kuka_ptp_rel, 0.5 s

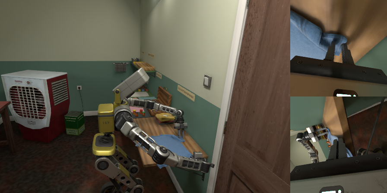R joints 57 45 -69 46 -32 77 -15, 543 -258 771, 15 92 -36, -6 -35 -93, 3. L joints 75 14 -81 55 -87 72 -53, 563 20 768, -1 -38 -93, 100 -2 0, 20. Torso joints 302. Base. Camera -29 -1246 1570, 19 93 -31, 98 -19 3

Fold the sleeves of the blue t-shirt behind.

R: PTP_REL {A1 0.02, A2 -0.08, A3 -0.01, A4 -0.16, A5 -0.01, A6 0.07, A7 -0.02}
R: GRIP(0.0)
L: PTP_REL {A1 -0.24, A2 0.42, A3 -0.43, A4 1.57, A5 -0.52, A6 -0.28, A7 1.25}
L: GRIP(6.5)
